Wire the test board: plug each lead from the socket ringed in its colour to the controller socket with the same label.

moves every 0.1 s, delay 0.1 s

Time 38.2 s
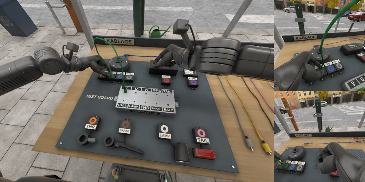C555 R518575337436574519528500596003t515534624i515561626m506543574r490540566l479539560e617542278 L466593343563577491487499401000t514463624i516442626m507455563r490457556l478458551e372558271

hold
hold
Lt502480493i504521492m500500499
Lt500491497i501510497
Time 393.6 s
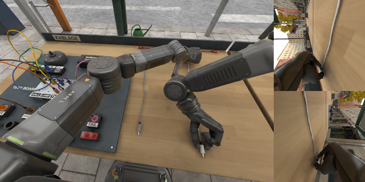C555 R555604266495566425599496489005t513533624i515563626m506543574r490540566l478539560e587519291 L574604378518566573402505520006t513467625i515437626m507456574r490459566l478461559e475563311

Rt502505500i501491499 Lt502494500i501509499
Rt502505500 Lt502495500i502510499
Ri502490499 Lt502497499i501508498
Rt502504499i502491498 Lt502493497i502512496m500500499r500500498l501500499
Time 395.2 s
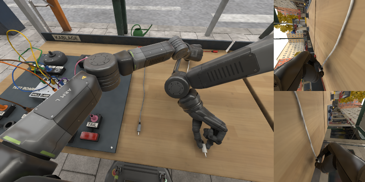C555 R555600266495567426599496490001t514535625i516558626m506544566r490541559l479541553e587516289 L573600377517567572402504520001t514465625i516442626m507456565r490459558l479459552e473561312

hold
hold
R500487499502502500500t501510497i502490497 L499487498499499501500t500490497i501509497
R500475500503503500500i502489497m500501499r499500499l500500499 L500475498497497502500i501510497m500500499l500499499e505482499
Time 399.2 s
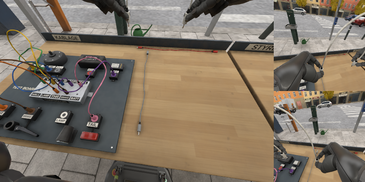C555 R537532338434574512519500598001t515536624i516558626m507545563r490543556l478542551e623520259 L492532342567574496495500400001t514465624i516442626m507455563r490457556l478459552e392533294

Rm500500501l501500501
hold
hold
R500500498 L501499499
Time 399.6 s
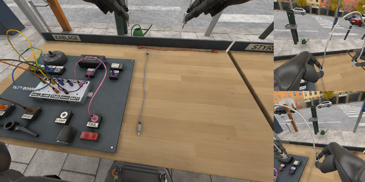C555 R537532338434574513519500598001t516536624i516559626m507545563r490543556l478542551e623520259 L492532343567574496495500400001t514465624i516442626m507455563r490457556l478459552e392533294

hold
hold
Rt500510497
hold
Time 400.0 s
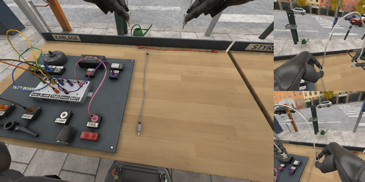C555 R537532337434574513519500598001t516536624i516559626m507545563r490543556l478542551e623520259 L492532343567574496495500400001t514465624i516442626m507455563r490457556l478459552e392532295

hold
hold
hold
hold
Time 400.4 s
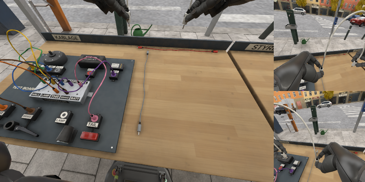C555 R537532337434574513519500598001t515536624i516559626m507545563r490543556l478542551e623520259 L492532343567574496495500400001t514465624i516442626m507455563r490457556l478459552e392532295

hold
B499502500
B494509500
B488519500
B482529500
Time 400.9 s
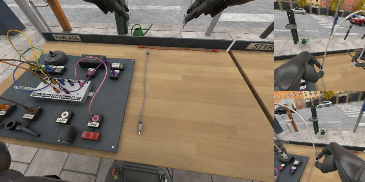C555 R537533337434574512519501598001t515536624i516559626m507545563r490543556l478542551e622520258 L492532342566575496495499400001t514465624i516442626m507455563r490457556l478459552e392532294

B477538500
R495498498500500499500 L496498498t500490497 B472545500
B469550500
B467553500
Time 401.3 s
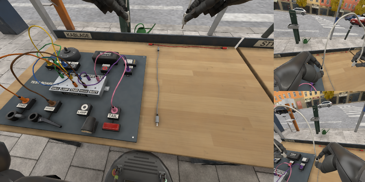C555 R536532337434574512519500598001t515536624i516559626m507545563r490543556l478542551e625520260 L492532342567574496495500400001t514465624i516442626m507455563r490457556l478459552e395533295

B466555499
B467554499
B468553500
B470549500
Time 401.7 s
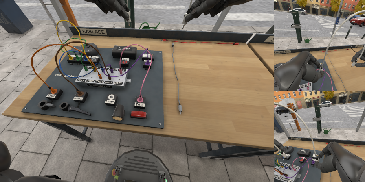C555 R537532337434574512519500598001t515536624i516559626m507545563r490543556l478542551e626520260 L492532343567574496495500400001t514465624i516442626m507455563r490457556l478459552e396532296

B474542500
R503500499 B478535500
B483527500
Rt500510497 B489517500
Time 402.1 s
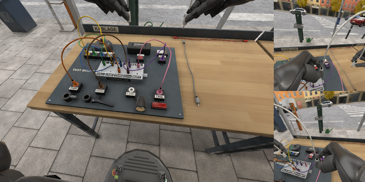C555 R537532337435575513519500598001t515536624i516559626m507545563r490543556l478542551e625520260 L493532343567574496495500400001t514465624i516442626m507455563r490457556l478459552e395532296

B496507500
hold
hold
hold
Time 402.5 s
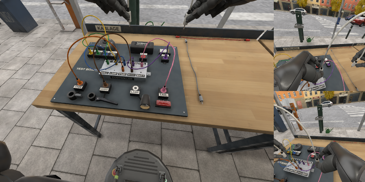C555 R537532337434574512519500598001t514536624i516559626m507545563r490543556l478542551e623520259 L493532343567575496495500400001t514465624i516442626m507455563r490457556l478459552e393532295

hold
hold
hold
hold
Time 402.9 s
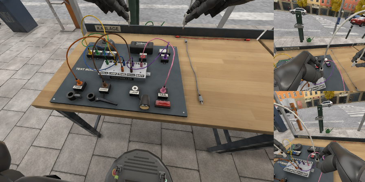C555 R537532337434574512519500598001t514536624i516559626m507545563r490543556l478542551e623520259 L492532342567574496495500400001t514465624i516442626m507455563r490457556l478459552e393532295

hold
R500499499 L500499499
hold
hold
R493506509500498500500 L486498502500495500500
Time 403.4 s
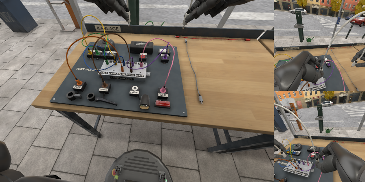C555 R537532337434574512519500598001t514536624i516559626m507545563r490543556l478542551e623520259 L492532343567574496495500400001t514465624i516442626m507455563r490457556l478459552e392532294

R486514521500495500500 L471498506500490501500
R480522532500493500500t500509497m500500501r500499501 L457499510501486501500t501491498i501509498m500500501r500501501
R476525538501492500500i501491497l500499501 L452500512500484501500t501492498i501508498l501500501
R474528542501491500500 L455505510500484501500r500501501
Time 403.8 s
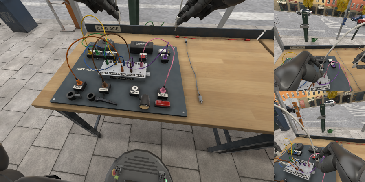C555 R532538345434574508513501599001t514536624i516559626m507545564r490543557l478542551e619522266 L482532345566575505507500400001t514465624i516442626m507455564r490457556l478459552e388534290

R473530544500490500500t501511497i501490497e471516540 L463511508500487501500m500501501r500500501
R473531545500490500500t502512496i502488496m500500499r500501499l500501499e467518539 L476520505500491501500
R473531545501490500500t502513496i502487496e463522539 L487527503500495501500e489510489
R473532545501491501500t502514495i503485495 L495533500e491512490
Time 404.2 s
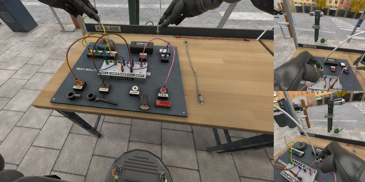C555 R521550362434575499499501600001t513536624i516559626m507545564r490542557l478541552e608528282 L467536350563576517525500403001t514465624i516442627m507456565r490458558l478459552e381537283

R474530543501491501500t502515495i503484495r500500499 L499534499e492511491
R477533537501492500500 L501537498
R481532530501494500500i502485495 L501536498
R488529520501496500500m500500499 L501535498t502493498i502510497m499500501
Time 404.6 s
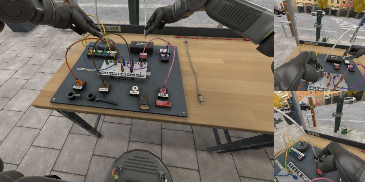C555 R510564380434575490485500599000t513537624i517558627m507545563r490543556l478542551e590540296 L465551350562576518527500404001t514465624i516442627m507456565r490458558l478459553e378542279

R494524511 L501536498
R498515504500499500500t502513496i501487495 L501536499
Rt502509498i500491497 L501535499
Rt502507498i500493498m500500501r500500501l501499501 L501534499
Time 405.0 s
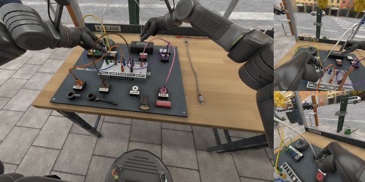C555 R506574385435575487481500598000t513536624i517558626m507545562r490543556l478542551e582547300 L465566350563576518527500404001t514465624i516442627m506456566r490458558l478459553e376548277

R501498499t502509498m500500502 L501532499
Rm500499503r500499502l501499502 L501527499e500506499
L502522498e499504499
L507512497
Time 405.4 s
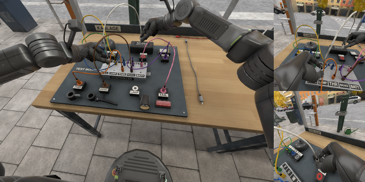C555 R506574386435575487481500598001t514536625i515559627m507545564r490543557l478541552e582547300 L465580350563576517527500404001t514465624i516442627m506456566r490458558l478459553e375552276

L512504497
L510498498
hold
hold
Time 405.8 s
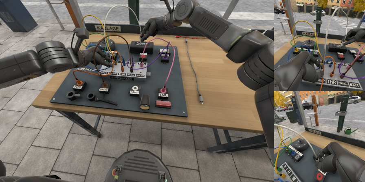C555 R506574386435575487481500598000t514537625i515560627m507544565r490542558l478541553e582547300 L468584349563576517527500404001t514465624i516442627m506456566r490458558l478459553e376553278

hold
hold
hold
R502498499 L502499499
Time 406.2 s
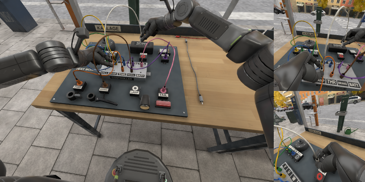C555 R506574386435575487481500598000t514537625i515560627m507544565r490542558l478541553e582547300 L469583349563576518527500404001t514465624i516442627m506456566r490458558l478459553e376552278

hold
R502498499
hold
hold
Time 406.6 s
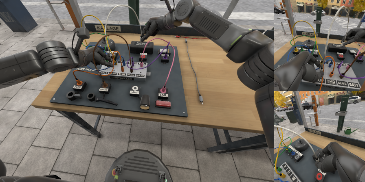C555 R506574386435575487481500598000t514537625i515560627m507544565r490542558l478541553e582547300 L469584349563576518527500404001t514465624i516442627m506456566r490458558l478459553e376553278

hold
L501502499
L501505500
L501507500
L501506499
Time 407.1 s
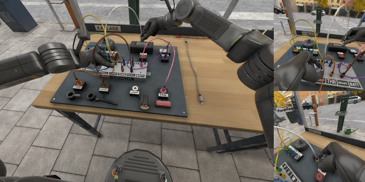C555 R507574386435575487481500598000t514537625i515560627m507544565r490542558l478541553e582547300 L469585350563576518527500404001t514465624i516442627m506456566r490458558l478459553e376553278

L501506498
L501505499
L501503499
hold
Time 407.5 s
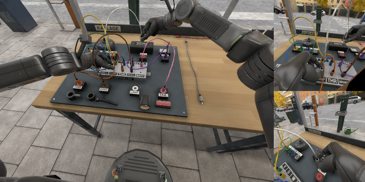C555 R507574386435575487481500598000t514537625i515560627m507544565r490542558l478541553e582547300 L469588350563576518527500404001t514465624i516442627m506456566r490458558l478459553e376554278

hold
Lt501492498i501510497
Lt501490497i501511496m500500499
Lt501489497i501512496m500499498r500500499
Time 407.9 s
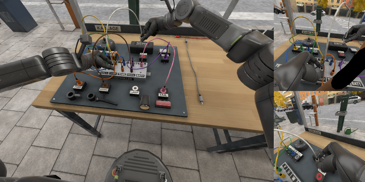C555 R507574386435575487481500598000t514537625i515560627m507544565r490542558l478541553e582547300 L469588349563576518527500404001t514465625i516443626m506456566r490458558l478459553e376554278

Lt502487496i502513495l500500499
Lt502486496i503514495m500499498r500499498
Lt502485495i503516494
L501500499t502482494i503518493
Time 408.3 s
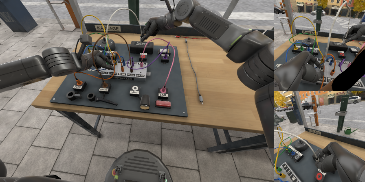C555 R506574386435575487481500598000t514537625i515560627m507544565r490542558l478541553e582547300 L469588349563576518527500404001t515465625i517443626m506455564r490457557l478459552e376554278

L501501500500500499500t501487496i501513495l500499499
L501502500t501488497i501512496
L500503499t502486496i502515495
L500503499t502483495i503516494
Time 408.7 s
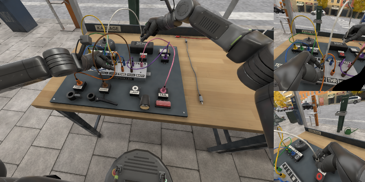C555 R507574386435575487481500598000t514537625i515560627m507544565r490542558l478541553e582547300 L469589350563575517527500404002t515466625i516443626m506455563r490457556l478458551e376555278

L501503499t502481494i503519493
L501503499t502479492i502521491
Lt502478491i502523490
hold
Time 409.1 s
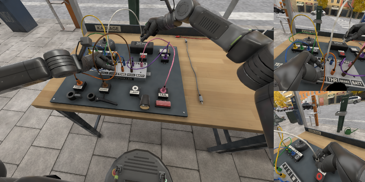C555 R507574386435575487481500598000t514537625i515560627m507544565r490542558l478541553e582547300 L469590350563575517527500404000t516465625i522444627m506455563r490457556l478458551e376555278

hold
Lt502478492
hold
hold
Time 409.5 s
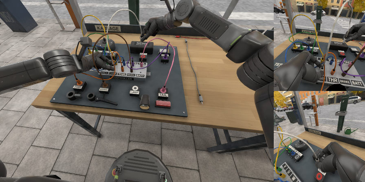C555 R506574386435575487481500598000t514537625i515560627m507544565r490542558l478541553e582547300 L469590350563575518527500404000t515465624i518443626m506455563r490457556l478458551e376555278

Lt502484495i501516493m500501502r500501502l501501502
Lt501496498i499504497m500500506r500501503l500501503
Lt501503500i498495499m500503509r500502508l501502507
Lt500504500i498494500m500501508r500502507l500501504
Lt500504500i498494500
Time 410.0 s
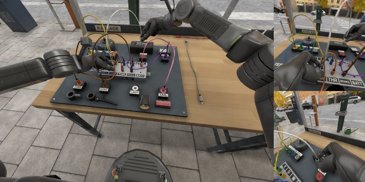C555 R506574386435575487481500598000t514537625i515560627m507544565r490542558l478541553e582547300 L469590350563575517527500404002t515466624i516442625m506456569r490458560l478459554e376555278

Lt500503500r500501503l500500502
Lt500501500i500499500m500500501
L501498499499500502500t500502500i500498500m500500501
L502496499497500509500
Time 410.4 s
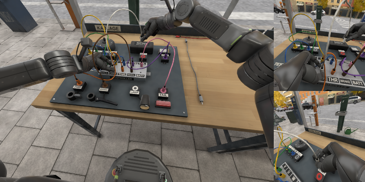C555 R506574386435575487481500598000t514537625i515560627m507544565r490542558l478541553e582547300 L469590349563575517527500404008t515470624i515437625m506456574r490460566l478460558e376555278

L504494499496500517500l501501501
L506493499495500521500e520484528
L506494500495500522500
L506494500495500522500
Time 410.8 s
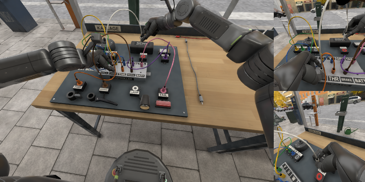C555 R507574386435575487481500598000t514537625i515560627m507544565r490542558l478541553e582547300 L469590349547587513527499404010t515471624i515435625m506456574r490460566l479461559e381552285

L505494499495500521500
L504495499496500513500
hold
L500499499500500501500
